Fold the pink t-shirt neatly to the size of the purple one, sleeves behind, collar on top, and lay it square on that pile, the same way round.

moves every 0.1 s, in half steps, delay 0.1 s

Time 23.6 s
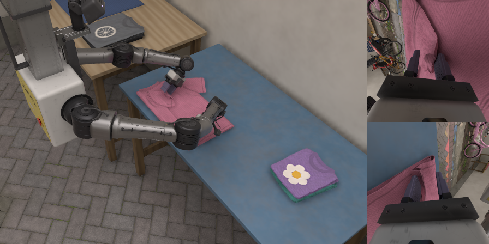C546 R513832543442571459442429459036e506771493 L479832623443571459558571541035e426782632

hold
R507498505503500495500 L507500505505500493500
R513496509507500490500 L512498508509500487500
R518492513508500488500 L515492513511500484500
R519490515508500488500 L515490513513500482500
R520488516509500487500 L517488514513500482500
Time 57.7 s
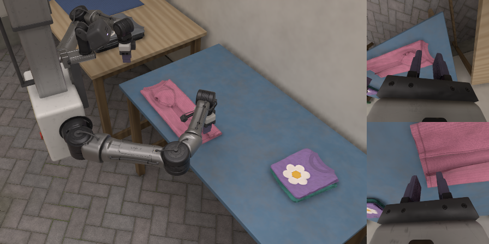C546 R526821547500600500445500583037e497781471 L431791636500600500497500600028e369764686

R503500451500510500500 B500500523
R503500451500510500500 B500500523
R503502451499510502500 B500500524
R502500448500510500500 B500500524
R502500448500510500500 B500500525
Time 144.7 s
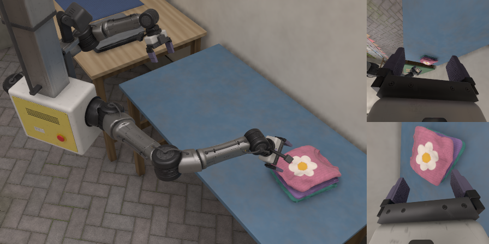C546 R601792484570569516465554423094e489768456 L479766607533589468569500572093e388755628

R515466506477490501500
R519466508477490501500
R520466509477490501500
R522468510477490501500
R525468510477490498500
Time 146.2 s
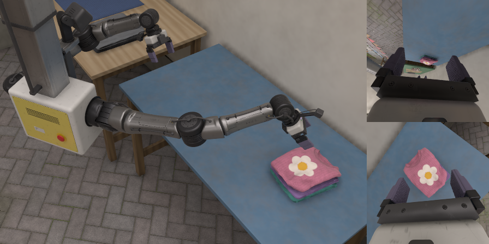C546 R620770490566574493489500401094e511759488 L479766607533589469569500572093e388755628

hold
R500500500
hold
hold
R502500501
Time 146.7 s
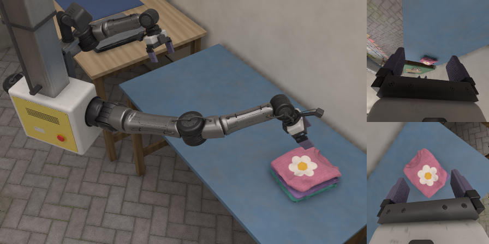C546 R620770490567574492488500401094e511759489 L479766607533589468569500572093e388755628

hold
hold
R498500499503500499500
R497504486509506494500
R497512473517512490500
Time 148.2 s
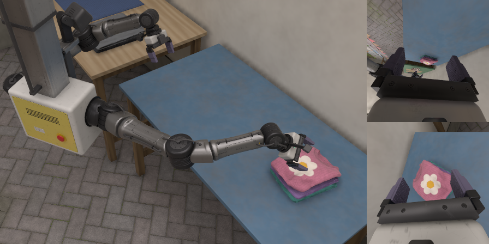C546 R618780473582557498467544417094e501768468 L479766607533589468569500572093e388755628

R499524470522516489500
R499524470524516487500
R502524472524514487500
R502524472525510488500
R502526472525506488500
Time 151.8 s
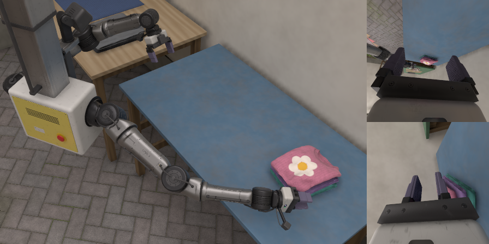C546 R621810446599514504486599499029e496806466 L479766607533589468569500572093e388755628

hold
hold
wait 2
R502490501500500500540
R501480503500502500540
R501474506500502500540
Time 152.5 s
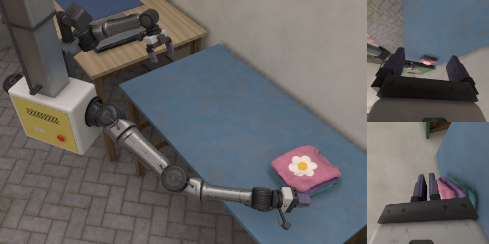C546 R621810446599514504486599499009e496806465 L479766607533589468569500572093e388755628

R503476507500502500540
R503476509500502500540
R503478514500502500540
R503482514500502500540
R504484515500502500540
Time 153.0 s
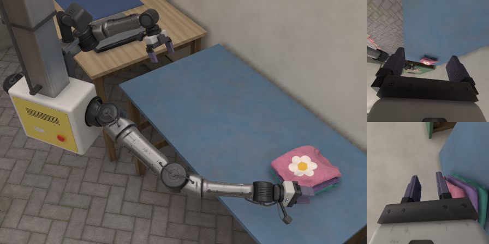C546 R621803448599514502486599500040e495799463 L479766607533589468569500572093e388755628

R506486516500504500540
R506490519500504500536
R506494519
R507498522e505484503
R508500527500502500500e506522509
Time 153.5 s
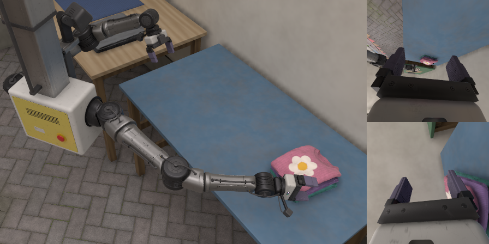C546 R623800452599514500486599500085e496789461 L479766607533589468569500572093e388755628

R510500531500506500500e507544515
R514498539500508500500
R520500545500508500500
R522502549500508500500
R522502552500508500500
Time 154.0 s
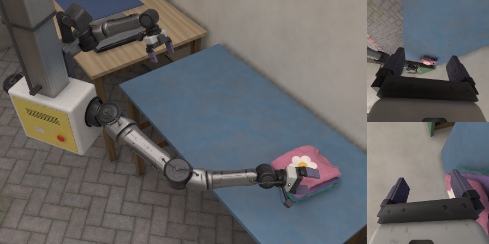C546 R626800461599514495486599501094e499798466 L479766607533589468569500572093e388755628

R519502543500508500500
R512504528500508500500
R507508515
R501514506
R500522500
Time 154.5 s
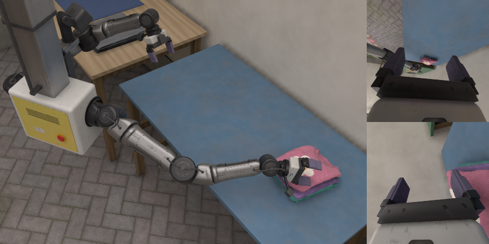C546 R631801470598514489486599502094e504804474 L479766607533589469569500572093e388755628

R498528499
R500530500
R500532500
R500530500
R500528500
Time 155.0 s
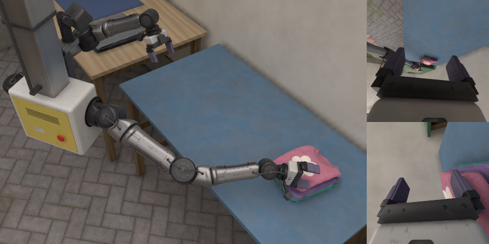C546 R631808470598514489486599502094e503807475 L479766607533589468569500572093e388755628

R500524500
R500518500
R500516500
R500514500
hold
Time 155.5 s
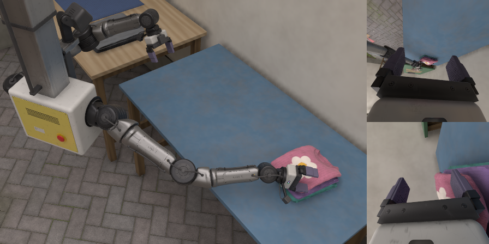C546 R631814471598514489486599502094e503810476 L479766607533589468569500572093e388755628

R498504499
hold
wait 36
R500504500
R500506500
R500508500
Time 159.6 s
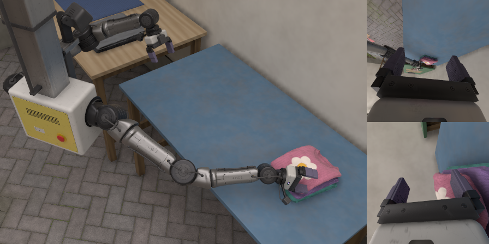C546 R631815470598514489486599502094e503810476 L479766607533589468569500572093e388755628

R500508500
R498506499
hold
hold
hold
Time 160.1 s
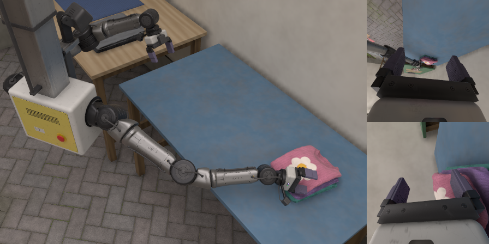C546 R630816470598514489486599502094e503811477 L479766607533589468569500572093e388755628

hold
R500486500
R500470500e501492498
R502460501e501488498
R500462500e501488496
R500464500e500482493
R501464503e503482495
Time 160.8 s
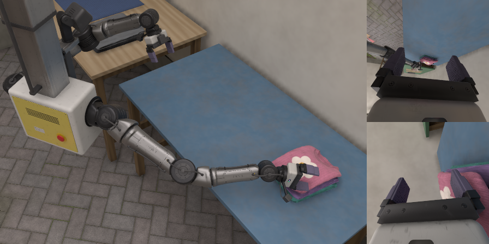C546 R631809470598514489486599502094e503808476 L479766607533589468569500572093e388755628

R509462511500502500500e512480508
R520462521500504500500e520478524
R530468533501506498500e529474539
R535476541500506500500
R532488544500506500500
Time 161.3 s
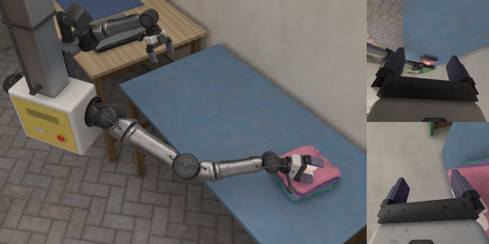C546 R634800474598514487486599502094e507803480 L479766607533589468569500572093e388755628

R530498541
R525506534500504500500
R521508526500504500500
R511512515500504500500e511476522
R504516505e504486508
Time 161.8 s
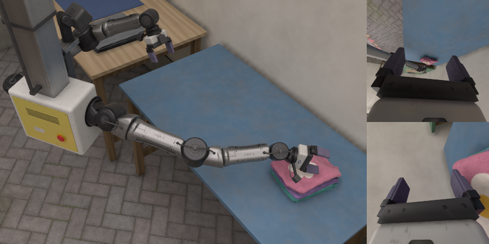C546 R642800484598514483487599503094e515794491 L479766607533589469569500572093e388755628

R500524500e501496503
R498530499e503498502
R498526499e502496501
R500520500e502494504
R500514500e503484502
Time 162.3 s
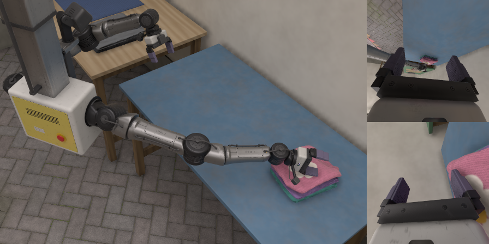C546 R642805484597514482487599503094e515792493 L479766607533589468569500572093e388755628

R500516500e506476509
R500522500e509476516
R501526503e510482521
R501526503
R500524500
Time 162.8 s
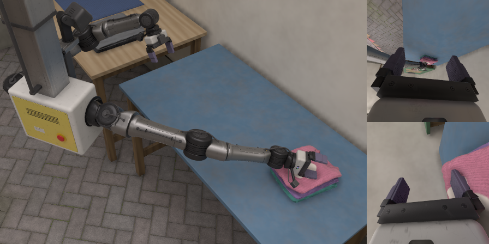C546 R642810484597513482487599502094e517788495 L479766607533589468569500572093e388755628

R499520497
R500516500
R500510500
hold
hold
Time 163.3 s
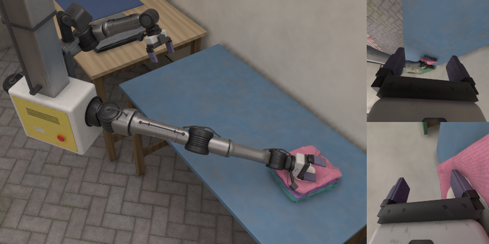C546 R642814484597513482487599503094e518788500 L479766607533589468569500572093e388755628

R498502499499500502500
hold
hold
hold
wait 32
R498504499
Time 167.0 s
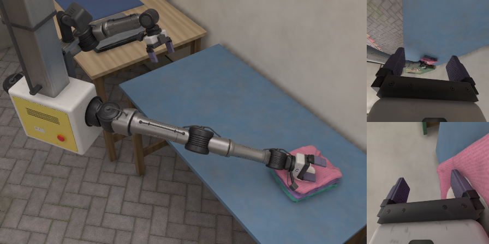C546 R642815484597514482486599502094e518788500 L479766607533589468569500572093e388755628

R498508499
R498508499
R498508499
R498508499
R497506501
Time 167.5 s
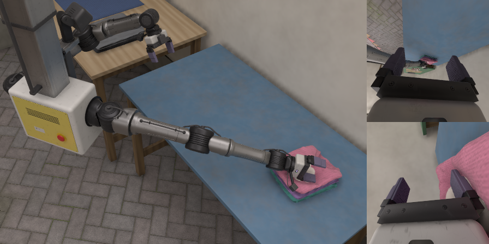C546 R642816484597514482486599502093e519788501 L479766607533589468569500572093e388755628

hold
hold
hold
R497490501
R499476502
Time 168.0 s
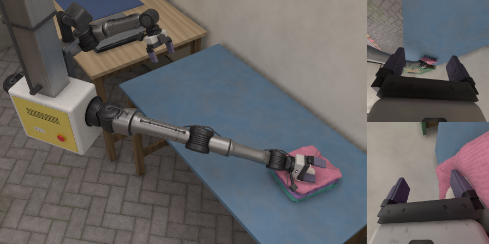C546 R642816484597514482486599502093e519788501 L479766607533589468569500572093e388755628

R498468499
R500466500
R498466499
R501466503
R502464511499498497500
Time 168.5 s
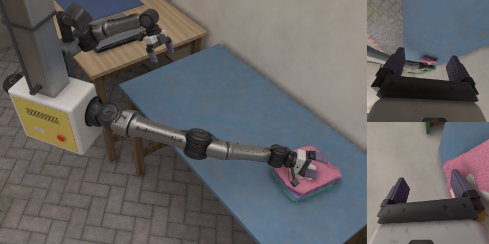C546 R642808484597514482486599503094e517787495 L479766607533589468569500572093e388755628

R506464523499498494500
R507468536499498494500
R508474545499498494500
R508486545501498496500
R510498541499498497500
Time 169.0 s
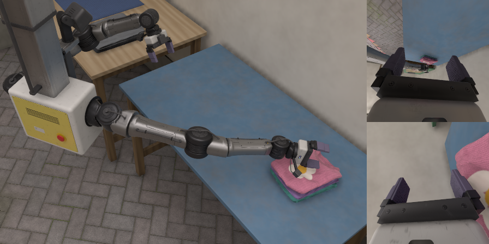C546 R644800492598510483490599502094e517786496 L479766607533589468569500572093e388755628

R509506533499498497500
R508510527499496497500
R503516514
R501522506
R500530500e503514514
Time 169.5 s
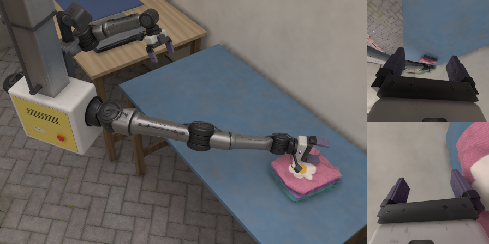C546 R645802499599508485492600501094e519785503 L479766607533589469569500572093e388755628

R500536500e504520519
R500538500e504520519
R498534499e503518517
R500528500e500518517
R499522497e501516513
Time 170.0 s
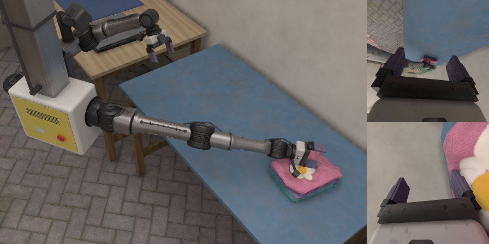C546 R645811499599508486492600501094e520789507 L479766607533589468569500572093e388755628

R499518502e502514511
R500516500e499518512
R500514500
R499512502
R499508502
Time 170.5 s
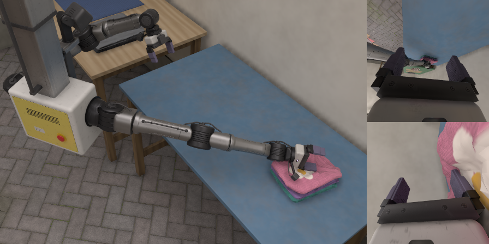C546 R646815499599508486492600501093e520793510 L479766607533589468569500572093e388755628

hold
hold
hold
hold
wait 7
R497488501
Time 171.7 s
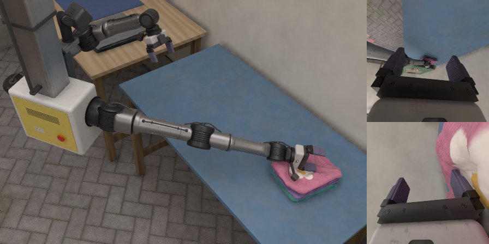C546 R646815499599508486492600501094e520794511 L479766607533589468569500572093e388755628

R497474501
R498466499
R501468498
R500470500
R497470501
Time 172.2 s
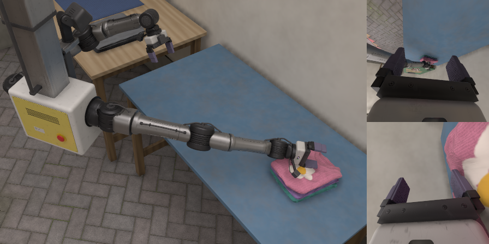C546 R646809499599509485491600501094e520789506 L479766607533589468569500572093e388755628

R481472499502502501500
R465474498501502503500
R443476497499502504500
R425480499499502504500e451508388
R418486499e445516396
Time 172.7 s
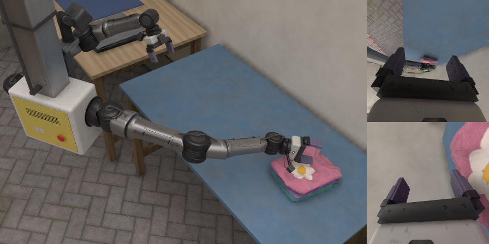C546 R637802499598511484489599501094e515785489 L479766607533589468569500572093e388755628

R423496498502500501500e452514418
R430504495502500501500
R435508496501502503500
R446510497
R461512497
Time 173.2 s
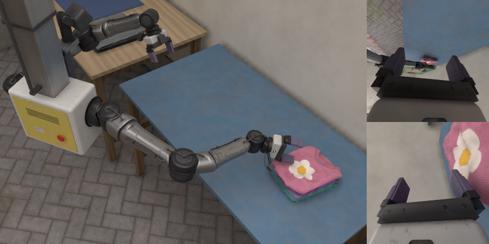C546 R618802498598513482487599502094e502788469 L479766607533589468569500572093e388755628

R477516498
R491522499
R500528500
R500536500
R499536502
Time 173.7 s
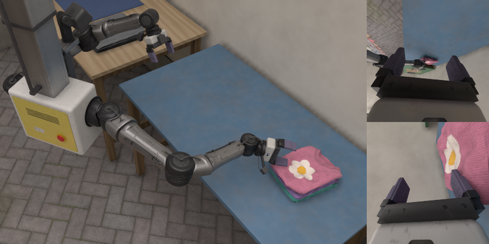C546 R614807498598513482487599502094e499789465 L479766607533589468569500572093e388755628

R500534500
R500528500
R500524500
R500518500e501510503
R500516500
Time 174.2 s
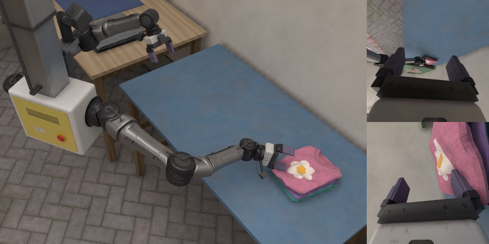C546 R614815498598513482487599502094e500790466 L479766607533589468569500572093e388755628

R500512500
hold
hold
hold
R498482499
R498462499
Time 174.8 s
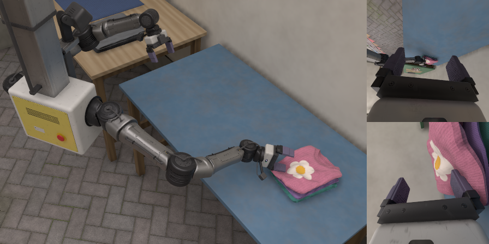C546 R614817498598513482487599502094e500791466 L479766607533589468569500572093e388755628

R500450500
R502450501500502500500
R500454500
R500458500499500502500
R499460497490496508500
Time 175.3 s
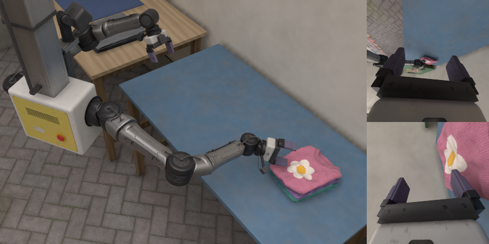C546 R614806498597514482486599502094e499788465 L479766607533589468569500572093e388755628

R499462497480492515500
R501462496472488519500e496472492
R502464494472488519500
R500464493472488519500
R500466493472488519500
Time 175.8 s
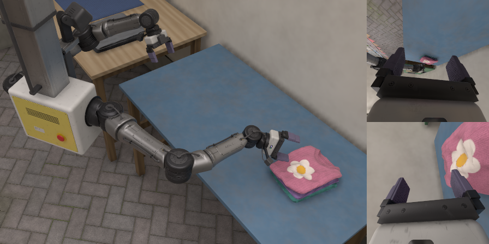C546 R614796497596524486474595484094e498782464 L479766607533589468569500572093e388755628

R501468491472490519500
R502468490472490519500
R502470490474488521500
R501472491474488521500
R501474491472488519500
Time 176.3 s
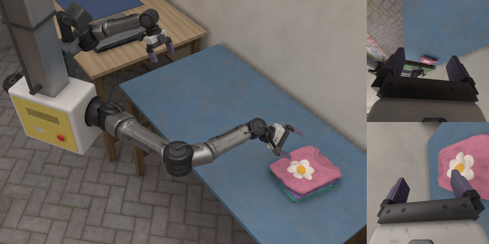C546 R614787495592538488460582459094e498772464 L479766607533589468569500572093e388755628

R502478494473488518500
R505478493474486516500
R506478495475482515500
R505478493476480513500e506494509
R503480495478480514500
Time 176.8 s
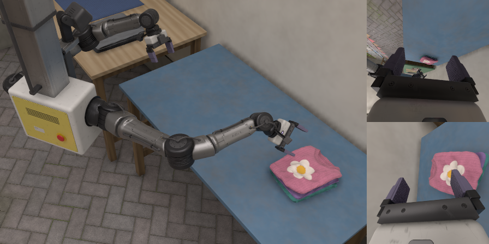C546 R615781493586550489455563436094e500766467 L479766607533589468569500572093e388755628

R505480496478480514500
R507482497476480513500
R507482497476480513500
R505482496475480515500
R506482495475480515500
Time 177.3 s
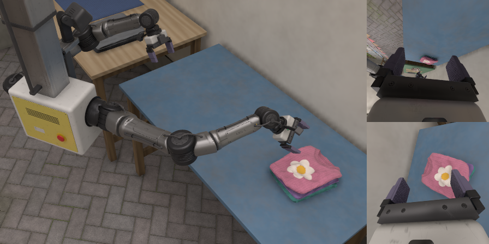C546 R616776492581558493462543418094e502765471 L479766607533589468569500572093e388755628

R508484496476480513500
R509484497478480514500
R508486498478480514500
R508488498476480513500
R508488498476480513500
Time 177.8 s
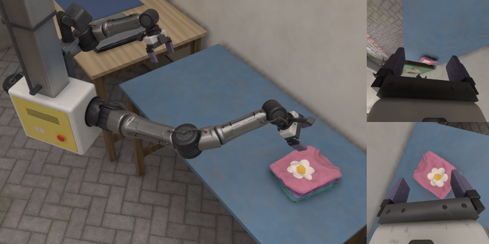C546 R618772491574567494474520406094e507764479 L479766607533589469569500572093e388755628

R509490497476482513500
R509492497479482512500
R507496500486488510500
R503498499
Re502506504
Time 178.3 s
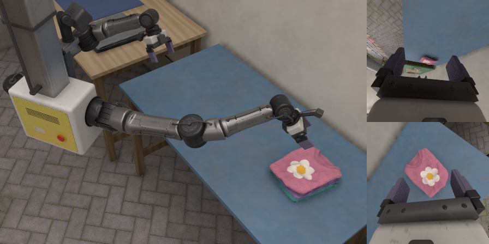C546 R620770491566574492488501401094e512762489 L479766607533589469569500572093e388755628

hold
hold
R504524498499496497500e499514484
R507552497499494497500e492526473
R507568497499492497500
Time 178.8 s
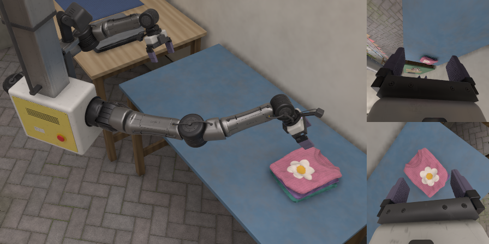C546 R620771490567574493489500401094e512763489 L479766607533589468569500572093e388755628

R505568496499492497500
R505568496501492496500
R505566496501492496500
R505564493499492497500
R505560493499492497500
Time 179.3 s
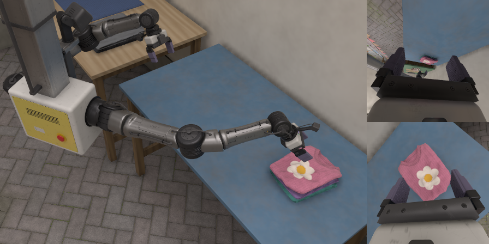C546 R622789490570571498496500400094e510770481 L479766607533589468569500572093e388755628

R505556496499492497500
R504554498499492497500
R503552499499492497500
R501548498501494496500
R503546499501494496500
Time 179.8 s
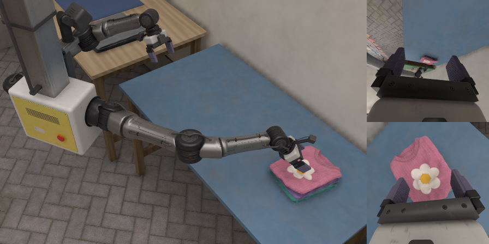C546 R623803489572569502503500400094e509773479 L479766607533589468569500572093e388755628

R504542498499492497500
R503536499501492498500
R500526500501494498500e501518496
R498522499499496497500e495528489
R499522502499496497500e497536491
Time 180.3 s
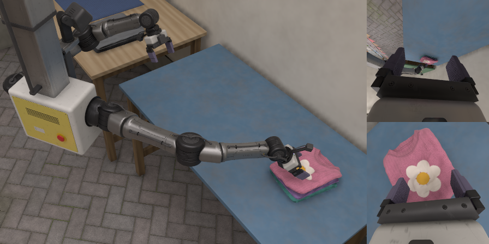C546 R624813488574567507509500400094e509776478 L479766607533589468569500572093e388755628

R499528502e501528496
R501528503e503520499
R500528500e503512502
R500526500e503510502
R499524497e502512504 Le503502499
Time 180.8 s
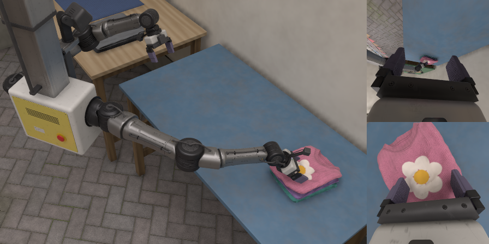C546 R624820489574566508511500401094e508783477 L479766607533589469569500572093e388755628

R500520500e501512503
R500518500e503508502
R499514502e502506501
hold
R500502500
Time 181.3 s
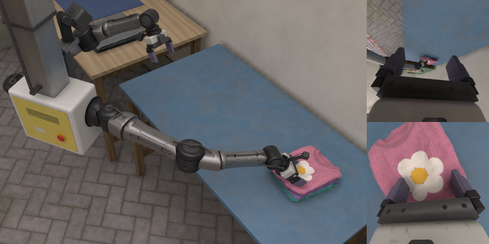C546 R624825488574566508511500401094e509785477 L479766607533589469569500572093e388755628

hold
hold
hold
hold
R497500498
R493500495
